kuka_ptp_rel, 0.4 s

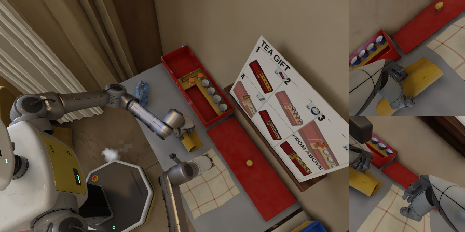R joints 45 58 -66 125 26 -75 80, 595 -206 107, 0 0 -100, 100 1 0, 20, tips 16 33 134, 25 69 136, 6 69 135, -12 69 131. L joints 48 18 -58 93 34 -93 69, 610 -6 36, -34 0 -94, -94 0 34, 41, tips 14 -20 134, 25 -77 135, 7 -78 135, -11 -78 131. Torso joints 760. Base. Camera 448 -347 1169, 14 37 -92, 88 -48 -6

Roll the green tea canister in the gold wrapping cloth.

R: PTP_REL {A1 0.00, A2 0.00, A3 0.00, A4 0.06, A5 -0.02, A6 -0.06, A7 0.03}
R: GRIP(20.1)
L: PTP_REL {A1 2.10, A2 -1.69, A3 2.32, A4 -5.92, A5 7.41, A6 -1.76, A7 -3.48}
L: GRIP(25.9)
